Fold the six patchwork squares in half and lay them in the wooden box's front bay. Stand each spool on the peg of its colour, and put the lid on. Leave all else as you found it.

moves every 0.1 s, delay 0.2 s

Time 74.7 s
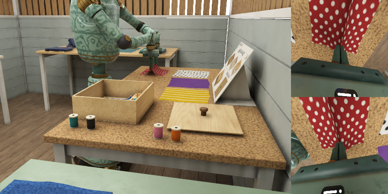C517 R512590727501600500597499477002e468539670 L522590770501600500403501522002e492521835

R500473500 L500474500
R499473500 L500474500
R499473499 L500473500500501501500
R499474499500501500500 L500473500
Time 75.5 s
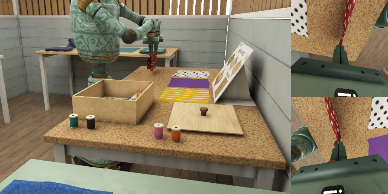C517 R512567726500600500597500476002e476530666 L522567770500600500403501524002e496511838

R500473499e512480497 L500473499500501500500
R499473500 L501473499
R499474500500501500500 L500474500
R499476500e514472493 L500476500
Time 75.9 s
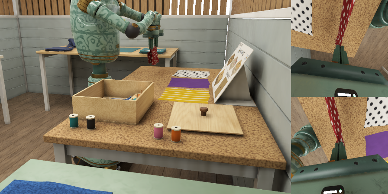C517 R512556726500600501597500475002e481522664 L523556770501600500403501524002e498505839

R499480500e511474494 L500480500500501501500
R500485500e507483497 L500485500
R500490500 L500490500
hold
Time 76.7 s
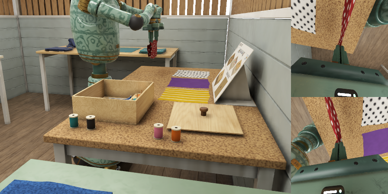C517 R512545726500600501597500475002e487509661 L523545770500600500403500525002e500498839

hold
hold
hold
hold
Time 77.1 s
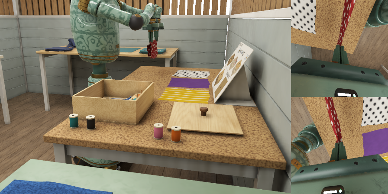C517 R512545726500600501597500475002e487509661 L523545770500600500403500525002e500498839

hold
hold
B500499500
B500494500
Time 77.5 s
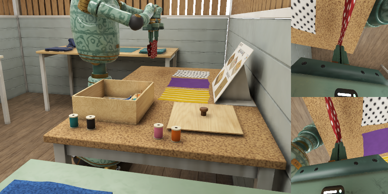C517 R512545726500600501597500475002e487509661 L523545770500600500403500525002e500498839

B500487500
B500480500
B500473499
B500467499
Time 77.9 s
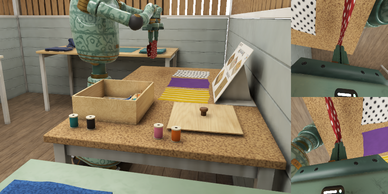C517 R511545723500600500597500475002e486509659 L522545767500600499403500525002e500498836

B500462499
B500456499
B500450499
B500446499
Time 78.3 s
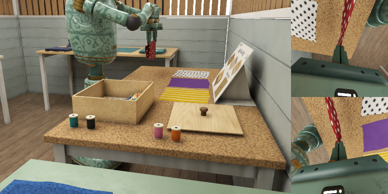C517 R507545709500600500597500474002e483509646 L519545753500600500403500526002e497498824

B500442499
B500438499
L499499499 B500436499
B500434498
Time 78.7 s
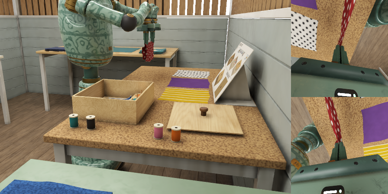C517 R502545686500600501597500474002e478509624 L514545730500600500403500526002e492498802

B499432498
B499431499
B500431499
B500431498
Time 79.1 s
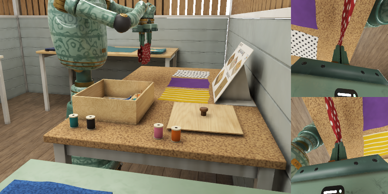C517 R495545659500600501596500474002e471509597 L507545702500600500404500526002e486498775

B500433498
B500435499
B500438499
B500441499
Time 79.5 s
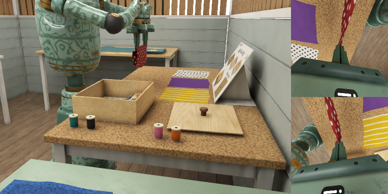C517 R488545631500600501596500473002e464509570 L500545674500600500404500527002e480498747

R500500500 B500445499
B500449499
B500454499
B500459499
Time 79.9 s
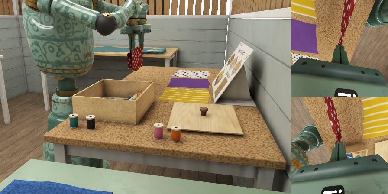C517 R482545607500600501596500473002e457509545 L494545650500600500404500527002e474498723

B500465499
B500472499
B500479499
B500485500
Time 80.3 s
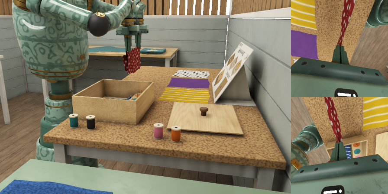C517 R478545591500600501596500473002e453509528 L490545634500600500404500527002e470498705

B500492500
hold
hold
hold
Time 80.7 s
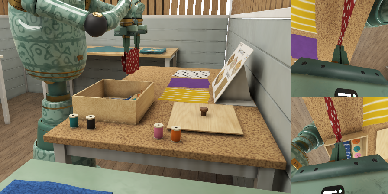C517 R477545586500600501596500472002e451509522 L489545629500600500404500527002e468498699

hold
hold
hold
hold
